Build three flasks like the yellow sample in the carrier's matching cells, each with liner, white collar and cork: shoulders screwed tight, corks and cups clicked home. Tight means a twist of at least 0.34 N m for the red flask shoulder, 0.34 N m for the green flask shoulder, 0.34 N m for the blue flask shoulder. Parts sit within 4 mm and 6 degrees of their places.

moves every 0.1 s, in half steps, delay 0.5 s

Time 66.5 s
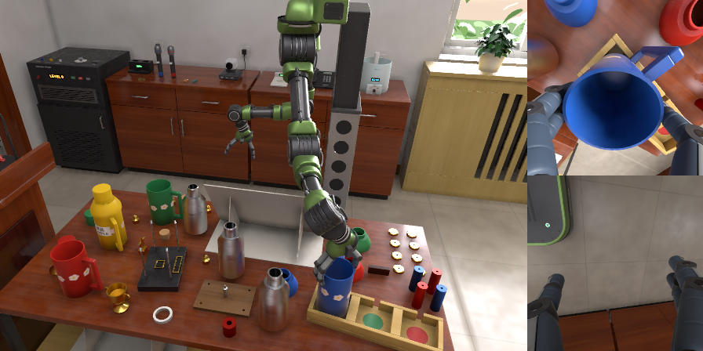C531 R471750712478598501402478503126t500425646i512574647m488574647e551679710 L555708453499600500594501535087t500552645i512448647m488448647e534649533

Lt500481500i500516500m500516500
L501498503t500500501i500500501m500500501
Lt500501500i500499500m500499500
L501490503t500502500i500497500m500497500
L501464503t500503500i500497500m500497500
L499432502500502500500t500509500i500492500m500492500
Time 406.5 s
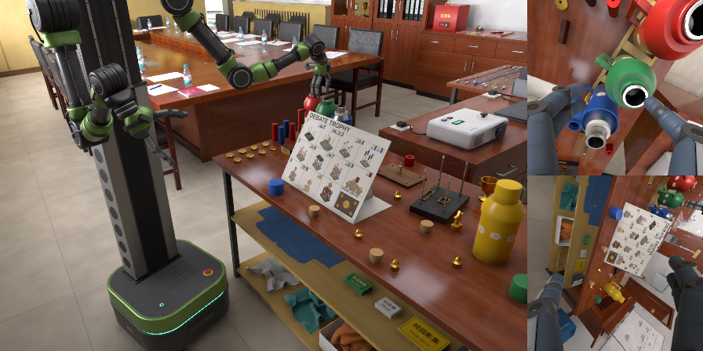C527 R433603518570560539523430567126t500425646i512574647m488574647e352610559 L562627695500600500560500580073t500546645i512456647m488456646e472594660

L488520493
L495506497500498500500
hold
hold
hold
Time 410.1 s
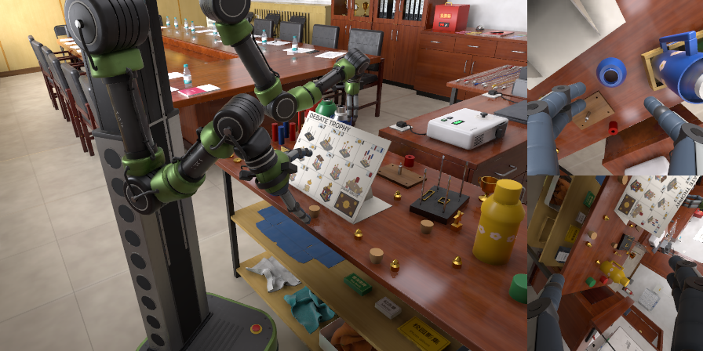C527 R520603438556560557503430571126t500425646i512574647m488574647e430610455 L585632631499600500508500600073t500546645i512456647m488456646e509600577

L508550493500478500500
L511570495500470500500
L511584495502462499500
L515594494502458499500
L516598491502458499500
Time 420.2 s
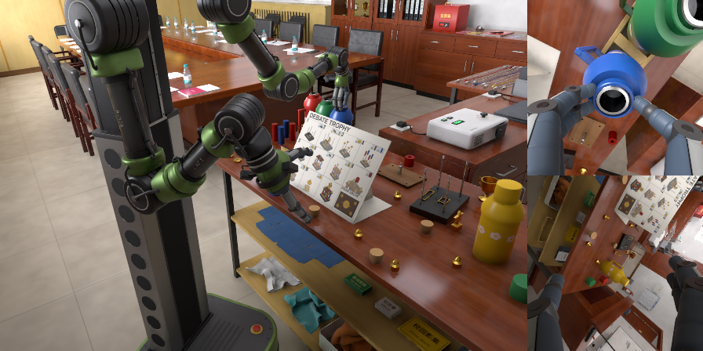C527 R520603438557560557503430571126t500425646i512574647m488574647e430610454 L583635673500600497557503582043t500530644i512470647m488469646e513590599

L496494499502360501500t500505501i500497500
L498494499505354503500t500502501m500499500
L498494499503354503500
L498494499504354505500
L496492499502362506500
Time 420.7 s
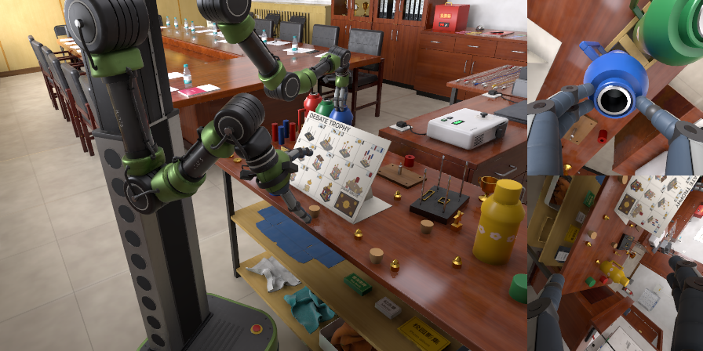C527 R520603438557560557503430571126t500425646i512574647m488574647e430610454 L583636672501600496537503593052t500535645i512465647m488465646e515590598

L496492499502400506500
L494492500501444504500
hold
hold
hold
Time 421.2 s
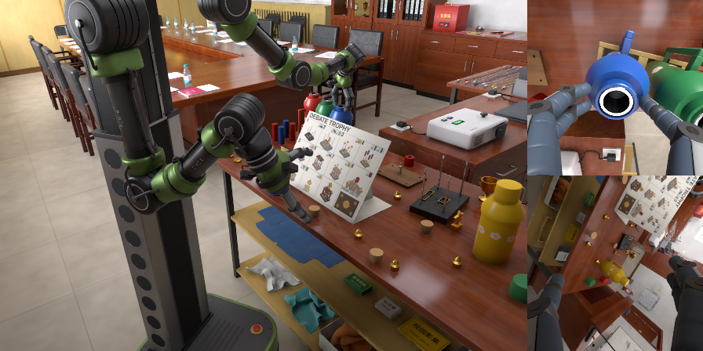C527 R520603438557560557503430571126t500425646i512574647m488574647e430610454 L583636672502600499442503581059t500539646i512462647m488463646e526579602

hold
L499498498500498500500t500495500i500505500m500505500
L502498499500496500500
L500498500500494500500t500495500i500505500m500505500
L500498500499494498500t500495500i500505500m500505500
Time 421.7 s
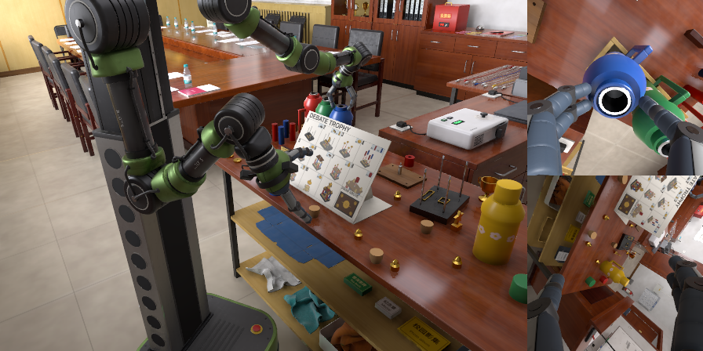C527 R520603438557560557503430571126t500425646i512574647m488574647e430610454 L583635672500600500412500548059t500539646i512462647m488463646e532569608

L498498499499494498500t500495500i500505500m500505500
Lt500500499i500505500m500505500
L498498499500498500500t500501500i500506500m500500501
L498500499500508500500t500487497i500509498m500508498
L498500499500540500500t500473492i500517495m500517495
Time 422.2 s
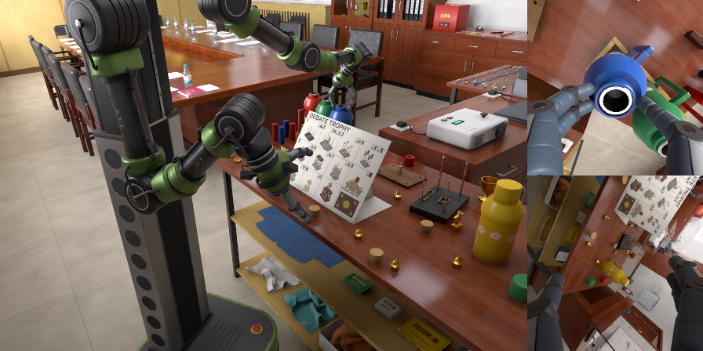C527 R520603438557560557503430571126t500425646i512574647m488574647e430610454 L583635672500600500412500547051t500535646i512467647m488467647e533567608

L498500499500576500500t500464485i500524491m500525491
L498500499500604500500t500466486
L496498499500618500500i500526491m500526492
L496498499502622499500t500468488i500527491
L496498499502622499500m500527491
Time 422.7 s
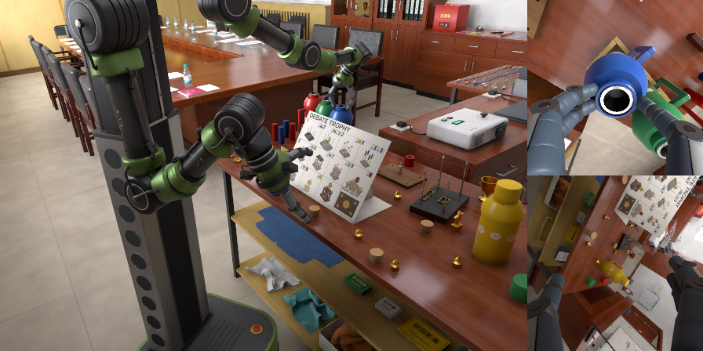C527 R520603438557560557503430571126t500425646i512574647m488574647e430610454 L583635672500600500411500545046t500534646i512471647m488471647e534566609

L496498499502622499500
L498498499502622499500
L498498499501622498500
L498498501501616498500
L498498501501584498500
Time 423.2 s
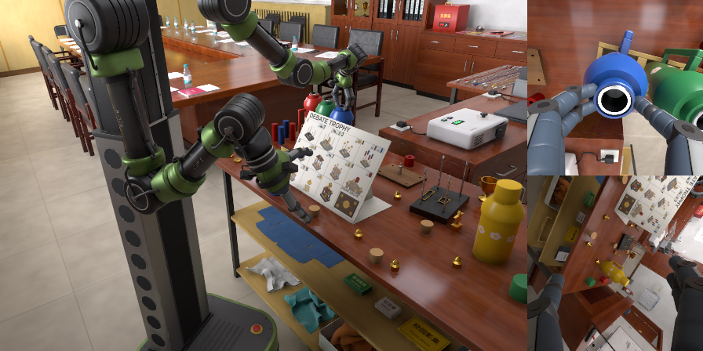C527 R520603438557560557503430571126t500425646i512574647m488574647e430610454 L583635672500600498457502590042t500530644i512471647m488471646e525581601

hold
hold
hold
hold
hold
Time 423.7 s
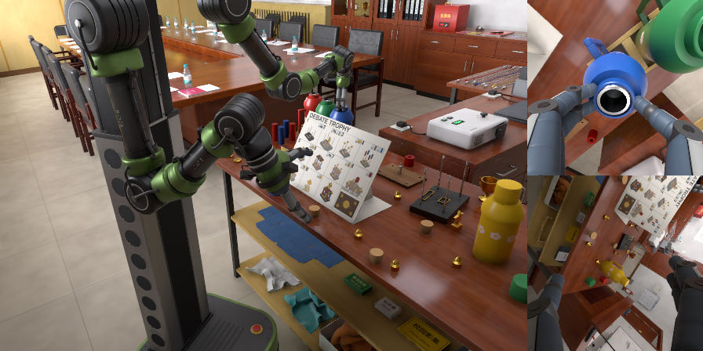C527 R520603438557560557503430571126t500425646i512574647m488574647e430610454 L583635672499600499539502592042t500530644i512471647m488471646e515590597

L496498499502498499500t500483496i500514497m500514497
L496498499502496499500t500499500i500501500m500501500
Lt500501500i500499500m500499500
L498498499500488500500t500502500i500497500m500497500
L498498499500450500500t500503500i500496500m500496500
L498498499500408500500t500505500i500493500m500493500
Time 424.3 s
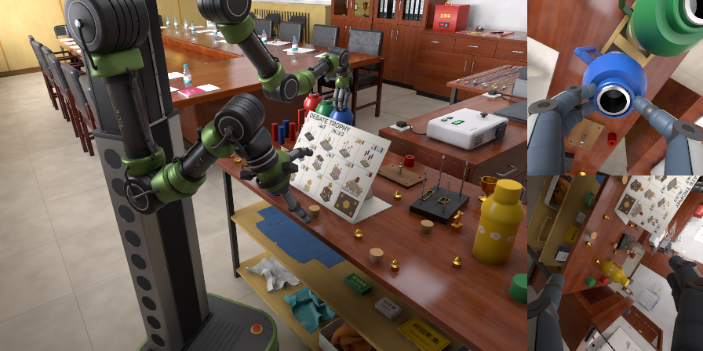C527 R520603438557560557503430571126t500425646i512574647m488574647e430610454 L583635672499600499557501582042t500530644i512471647m488471646e513591598

L498498499500374500500t500506500m500495500
L498496499502360499500t500506500i500496500
L498496501502354501500t500502501i500499500
L498496501502354501500m500499500
L496494501501354502500
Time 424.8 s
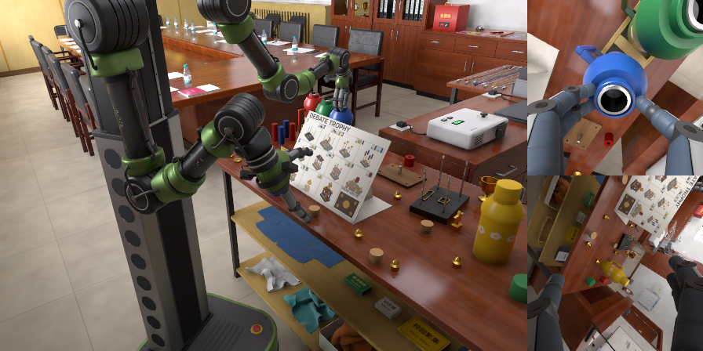C527 R520603438557560557503430571126t500425646i512574647m488574647e430610454 L583636672499600499550501587049t500534645i512468647m488468647e514591597

L496494501501362502500t500499500
L494492500501400504500
L494494500501444504500
hold
L495496497500494500500
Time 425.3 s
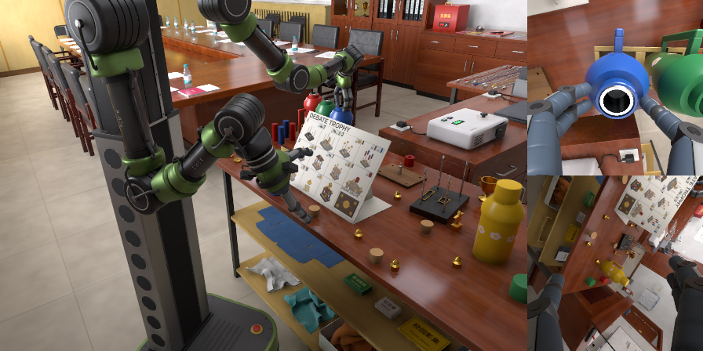C527 R520603438557560557503430571126t500425646i512574647m488574647e430610454 L583636672501600499459502591060t500540646i512463647m488463647e524582601

hold
hold
L498498499
Lt500495500i500505500m500505500
L499498498500498500500
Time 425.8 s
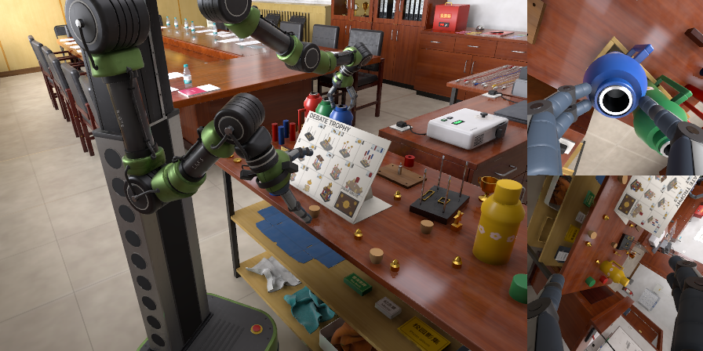C527 R520603438557560557503430571126t500425646i512574647m488574647e430610454 L583635672500600500413500549059t500539646i512463647m488463647e533567608

L499498498502496499500t500495500i500505500m500505500
L498498499502494499500t500495500i500505500m500505500
L498496499501494498500t500499500i500505500m500505500
L498496499499494498500i500505500m500505500
Lt500501500i500502500m500501500
L498498499500500500500t500486497i500508498m500508498
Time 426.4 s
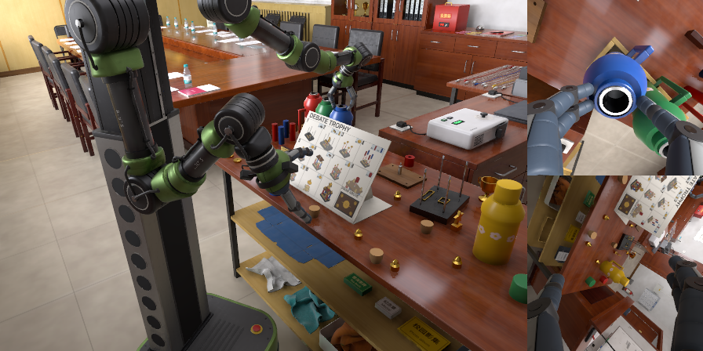C527 R520603438557560557503430571126t500425646i512574647m488574647e430610454 L583635672500600500412500548052t500535646i512466647m488466647e533567608

L496500499500522500500t500473492i500517495m500517495
L498500499500558500500t500464486i500525492m500525492
L498500499500592500500t500467487i500525492m500525492
L498500499500612500500t500467487i500527491m500526491
L496500499502620499500t500468487
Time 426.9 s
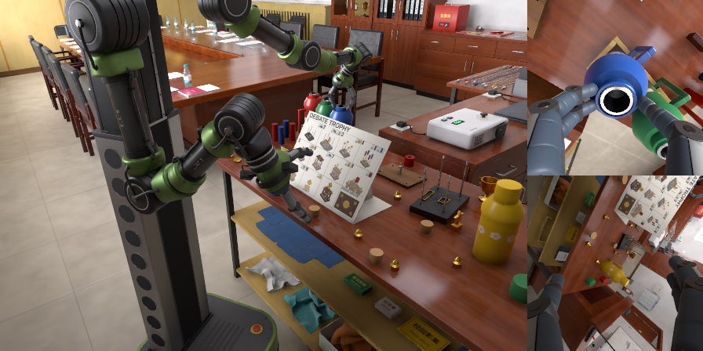C527 R520603438557560557503430571126t500425646i512574647m488574647e430610454 L583635672501600500410501544047t500535646i512470647m488470647e533566609

L496500499502622499500
L496500499502624499500
L498498499502622499500
L498498501502622499500
L498498501501622498500
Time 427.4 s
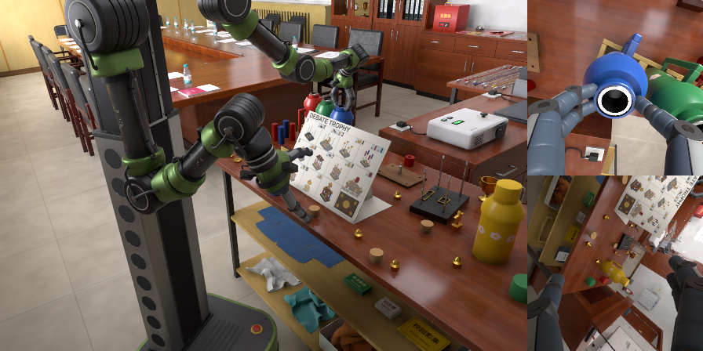C527 R519603438557560557503430571126t500425646i512574647m488574647e430610454 L583636672500600499442501581042t500530645i512471647m488471646e528576604

L498498501501602498500
L498498501501566498500
hold
hold
hold
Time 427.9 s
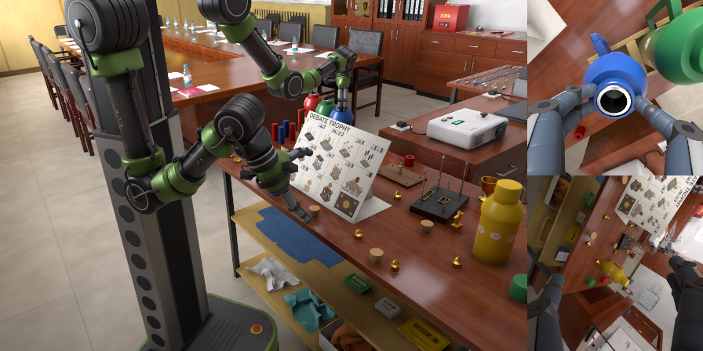C527 R520603438557560557503430571126t500425646i512574647m488574647e430610454 L583636672499600499523501597042t500530644i512471647m488471646e517588598

hold
L496498499502498499500t500476492i500521494m500520494
L496498499502496499500t500491498i500507499m500507499
L498498499502494499500t500501500i500499500m500499500
L498498499499486498500t500502500i500498500m500498500
